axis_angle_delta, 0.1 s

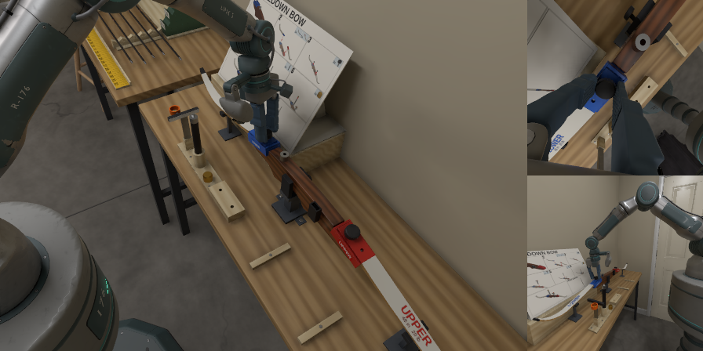R 567 313 170, 7 -20 -98, -75 -65 8, 30. Base. Camera 389 -381 843, 17 63 -76, 97 -23 3

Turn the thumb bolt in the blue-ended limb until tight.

position: -0.3 0.8 -0.2; rotation: 0.09 -0.20 -0.98 30.4; gripper: 0.1
base: 0.0 0.0 0.0
